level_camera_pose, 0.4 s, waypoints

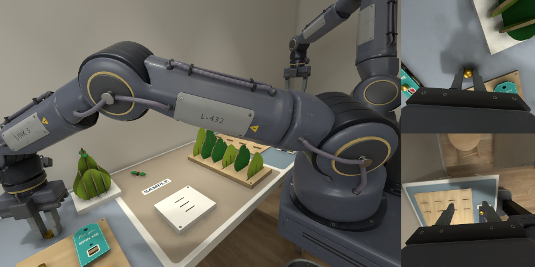R 471 136 936, 0 100 1, 67 0 -74, 67. L -395 334 337, 0 100 1, 98 0 21, 22. Base. Camera 343, -3 32 95, 100 8 0
R618534484500600501567500426067 L401584334500600501598500521022 B500500500

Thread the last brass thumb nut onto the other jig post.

R618534484500600500567500426067 L401577334500600501598500521011
